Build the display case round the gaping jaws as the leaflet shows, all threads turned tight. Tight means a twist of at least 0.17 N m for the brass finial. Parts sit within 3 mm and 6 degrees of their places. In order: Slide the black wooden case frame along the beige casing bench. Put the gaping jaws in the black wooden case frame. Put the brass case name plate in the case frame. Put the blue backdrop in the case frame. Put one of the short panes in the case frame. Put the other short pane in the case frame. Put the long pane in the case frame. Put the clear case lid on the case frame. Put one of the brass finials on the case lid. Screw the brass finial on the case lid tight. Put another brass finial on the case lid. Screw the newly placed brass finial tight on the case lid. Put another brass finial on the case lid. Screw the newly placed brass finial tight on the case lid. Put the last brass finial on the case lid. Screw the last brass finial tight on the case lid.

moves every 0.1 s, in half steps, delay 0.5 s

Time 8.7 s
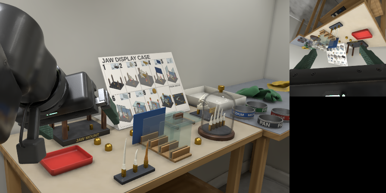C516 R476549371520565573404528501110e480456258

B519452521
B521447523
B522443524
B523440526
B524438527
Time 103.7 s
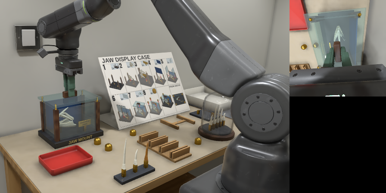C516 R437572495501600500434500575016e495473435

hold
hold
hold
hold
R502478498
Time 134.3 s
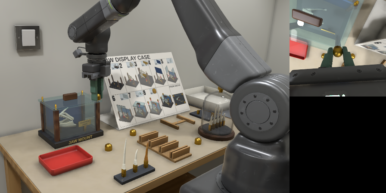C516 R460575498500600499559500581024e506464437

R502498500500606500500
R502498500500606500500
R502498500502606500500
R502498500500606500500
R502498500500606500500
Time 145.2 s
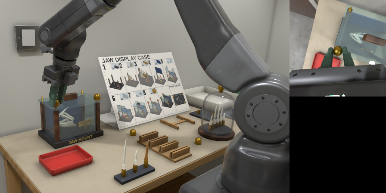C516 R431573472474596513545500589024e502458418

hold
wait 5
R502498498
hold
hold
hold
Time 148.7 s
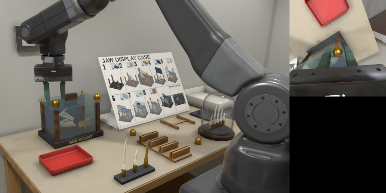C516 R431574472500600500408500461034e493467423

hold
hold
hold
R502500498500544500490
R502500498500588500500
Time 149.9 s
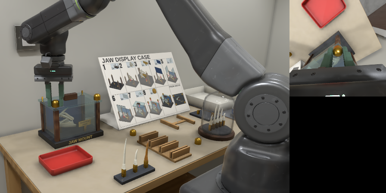C516 R431574472500600500400500494024e493467423

R500500500500604500500
R500500500500602500500
R500500500500602500500
R500500500500604500500
R500500500500604500500
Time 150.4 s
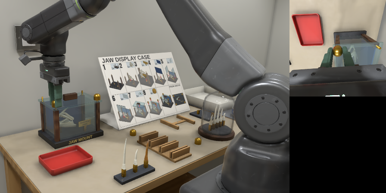C516 R431574472500600500447500585024e493467423

R500500500500602500500
R500500500500602500500
R500500502502604500500
R502500502502604500500
R502500502502602500500
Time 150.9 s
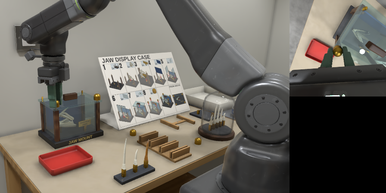C516 R431574472500600500541500591024e493467423

R502500502502602500500
R502500502502604500500
R502500502502604500500
R502500502500602500500
R502500502500602500500
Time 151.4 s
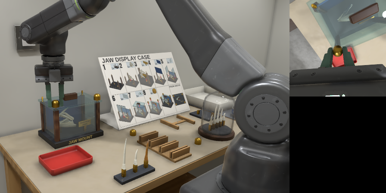C516 R431574472500600499596500526024e493467423

R504500501502604500500
R504500501502604500500
R504500501500604500500
R504500501500596500510
R504500501500560500508
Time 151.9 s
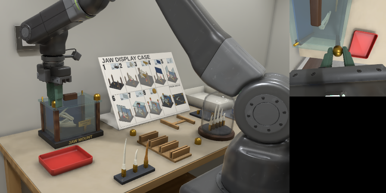C516 R431574472500600499569499428024e493468423

hold
hold
hold
hold
R502496500502492500500
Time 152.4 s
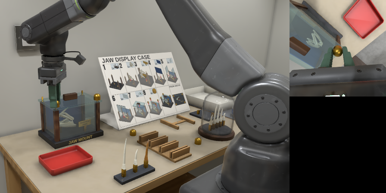C516 R431574472500600500490500401024e493467423

R502496500502456500500
R502498498500418500500
R502500498500400500500
R502498500500396500500
R502498500500394500500
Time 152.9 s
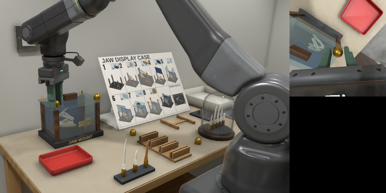C516 R431575472500600500481500402032e493467423

R502498500500396500500
R502498498500396500500
R502498498500396500500
R502498498500396500500
R502498500500396500500
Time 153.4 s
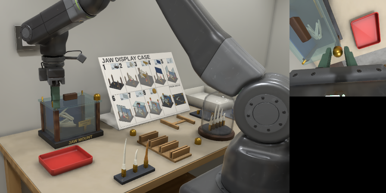C516 R431574472500600500559500419032e493467423

R502498500500396500500
R502500500500396500500
R502498498500394498500
R502498498500394498500
R502498500500396500500
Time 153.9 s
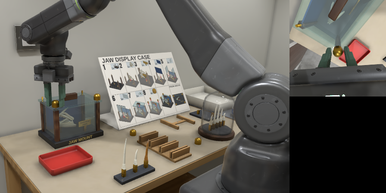C516 R431574472500600500600500505032e493467423

R504498501500396500500
R504498501500396500500
R502498498500396500500
R502498498500396500500
R502498500500396500500
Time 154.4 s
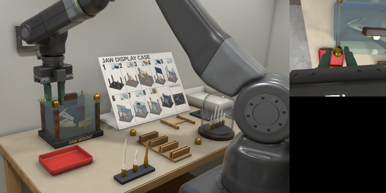C516 R431574472500600500550500587032e493467423

R502498500500396500500
R502498500500396500500
R502498498500396500500
R502498498500402500486
R502498500500440500500
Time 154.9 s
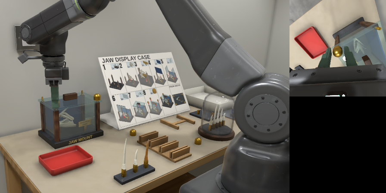C516 R431574472500600500455500589032e493467423

R502498500500480500500
hold
hold
hold
hold
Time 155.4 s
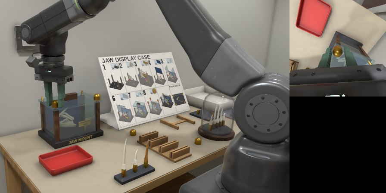C516 R431574472500600500402500517032e493467423

hold
R502500498500544500490
R502500498500588500500
R502500498500602500500
R502500500500604500500
R502500500500604500500
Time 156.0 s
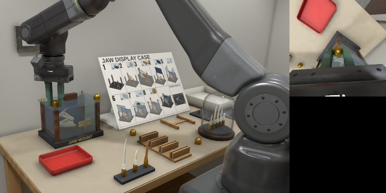C516 R431574472500600500401500514024e493467423

R502500500502604500500
R502500500502604500500
R502500500500604500500
R500500500500604500500
R500500500502606500500
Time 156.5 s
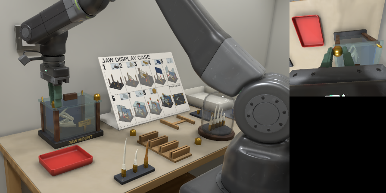C516 R431574472500600500451500587024e493467423

R502500500502606500500
R502500500502604500500
R502500500502604500500
R502500500502604500500
R502500500500604500500
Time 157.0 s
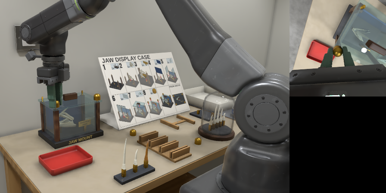C516 R431574472501600500546500589024e493468423

R502500500500604500500
R502500500502604500500
R502500500502606500500
R502500500500606500500
R502500500500604500500
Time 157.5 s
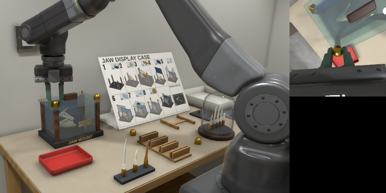C516 R431574472500600500598500520024e493467423

R502500500500604500500
R504500501500604500500
R504500501502604500500
R504500501502598500510
R504500501500560500508
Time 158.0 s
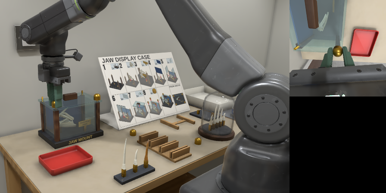C516 R431574472500600500562500422024e493467423

R504498501500520500500
hold
hold
hold
R500498498500494500500
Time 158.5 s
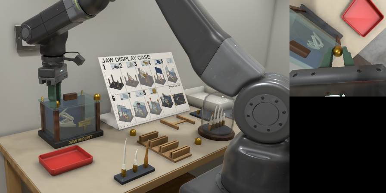C516 R431575472500600500482500402024e493467423

R500498498500456500500
R502500500500416500500
R504498501500398500500
R502498498500396500500
R502498498500396502500
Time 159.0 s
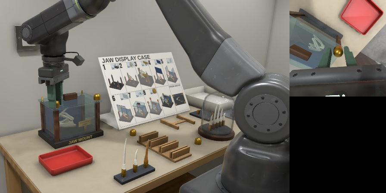C516 R431574472500600500482500402032e493467423

R502498500500396500500
R502498500500396500500
R502500498500396500500
R504498499500396500500
R502498500500396500500
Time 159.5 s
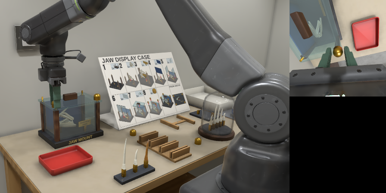C516 R431575472500600500567500426032e493467423

R502498500500396500500
R502498500500396500500
R502498498500394500500
R502498498500394500500
R502498500500396500500
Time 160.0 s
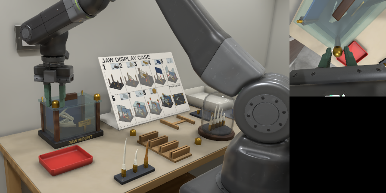C516 R431575472500600500599500515032e493467423

R502498500500396500500
R502498500500396500500
R502498498500396500500
R502498498500396500500
R502498500500396500500
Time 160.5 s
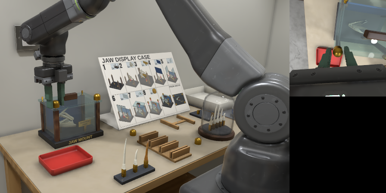C516 R431575472500600500541500591032e493467423

R502498500500396500500
R504500501500396500500
R504498499500396500500
R502498498500402500486
R502498498500440500500
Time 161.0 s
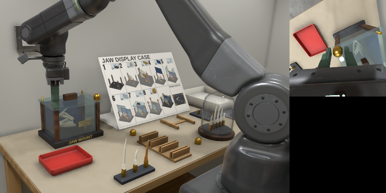C516 R431574472500600500446500584032e493467423

R502498500500480500500
R502498500
hold
hold
hold
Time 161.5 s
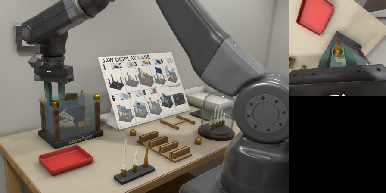C516 R431575472500600500401500515032e493467423

R502498500500500500490
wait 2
R502498500502544500500
R502498500502588500500
R502498500500602500500
R502498500500604500500
R502498500500604500500
R502498500500604500500
R502498500502604500500
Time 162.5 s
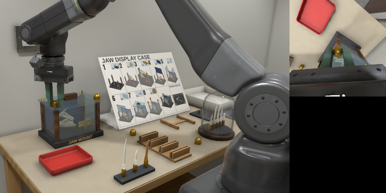C516 R431575472500600500407500536024e493467423

R502498500502604500500
R502498500500606500500
R502498500500606500500
R502498500502604500500
R502498500502604500500
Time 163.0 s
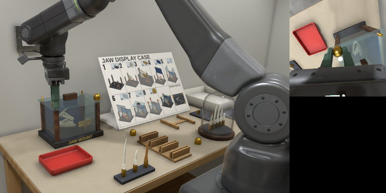C516 R431575472500600500469500595024e493468423

R502498500502604500500
R502498500500604500500
R502498500500604500500
R502498500502604500500
R502498500502606500500
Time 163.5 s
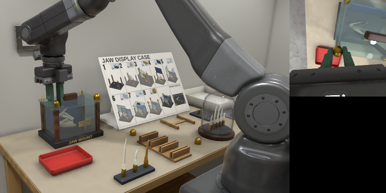C516 R431575472500600500570500571024e493468423

R502498500500606500500
R502498500500604500500
R502498500500604500500
R502498500500604500500
R502498500500604500500
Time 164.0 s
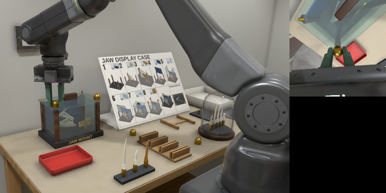C516 R431575472500600500600500490024e493467423

R502498500500604500500
R502498500500598500510
R502498500500562500508
hold
hold
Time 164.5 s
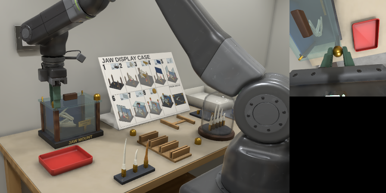C516 R431575472500600500537500407024e493467423

R502498498500492500500
R502498498500454500500
R502498498500414500500
R504500501500398500500
R504500501500394500500
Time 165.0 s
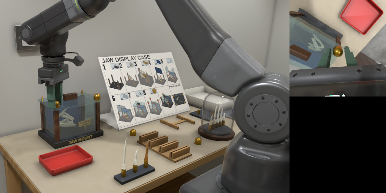C516 R431575472500600500481500402033e493467423

R502498498500394500500
R502498498500394500500
R502498500500392500500
R502498500500392500500
R502498498500394500500
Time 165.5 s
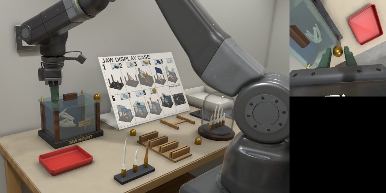C516 R431575472500600500543500410032e493468423

R502498498500394500500
R502498500498394500500
R502498500498394500500
R502498500500394500500
R504498499500394500500
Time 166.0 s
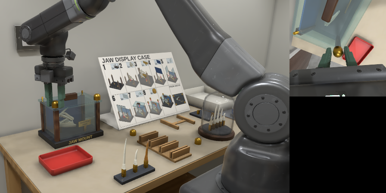C516 R431575472500600500599500489032e493467423

R504498499500394500500
R502498500500392500500
R502498500500392500500
R502498498500394500500
R502498498500394500500
